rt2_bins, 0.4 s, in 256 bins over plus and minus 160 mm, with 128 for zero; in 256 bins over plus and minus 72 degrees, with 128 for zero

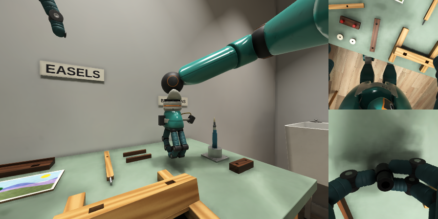R 403 -362 29, 0 0 -100, -92 39 -1, 11, tips 0 -16 129, 12 14 131, -12 10 130. L 439 -15 325, 0 0 -100, 0 -100 0, 126, tips 0 75 145, 12 -74 147, -12 -74 147. Base. Camera 158 -65 182, 69 -73 -1, -73 -69 0

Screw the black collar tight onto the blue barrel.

0 118 107 193 128 128 136 255 128 130 128 128 126 127 128 126 127 128 128 128 128 128 128 0 128 128 128 128 128 128 128 128 128 128 128 128
